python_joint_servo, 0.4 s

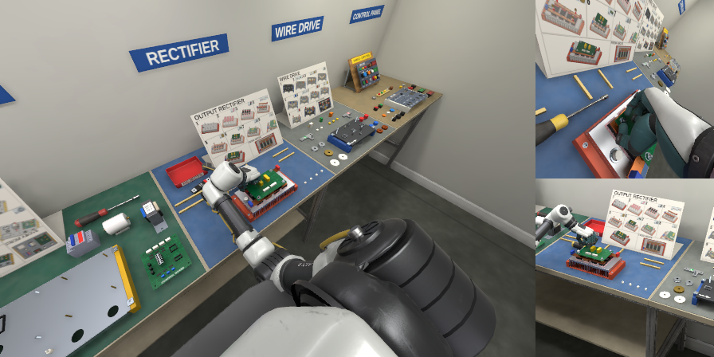R joints 19 -4 85 -42 -85 63, 503 -313 82, 4 -8 -100, 41 -91 9, 7, tips 17 32 106, 18 63 108, 6 43 74, -10 40 66, -22 39 59. Torso joints 447. Base. Head -39 48. Camera 54 -52 698, 52 -42 -75, -63 -77 0
arm.servo_j([0.331, -0.062, 1.485, -0.727, -1.486, 1.097])
arm.gripper.move(0.007)
arm.move_thumb(0.017, 0.032, 0.106)
arm.move_index(0.018, 0.063, 0.108)
arm.move_middle(0.006, 0.043, 0.074)
arm.move_ring(-0.010, 0.040, 0.066)
arm.move_little(-0.022, 0.039, 0.059)
torso.move(0.447)
base.move(0.000, 0.000, 0.000)
head.move(-0.685, 0.838)

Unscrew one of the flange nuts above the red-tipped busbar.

arm.servo_j([0.332, -0.064, 1.485, -0.728, -1.486, 1.093])
arm.gripper.move(0.000)
arm.move_thumb(0.017, 0.037, 0.106)
arm.move_index(0.018, 0.058, 0.108)
arm.move_middle(0.006, 0.044, 0.074)
arm.move_ring(-0.010, 0.041, 0.066)
arm.move_little(-0.021, 0.039, 0.060)
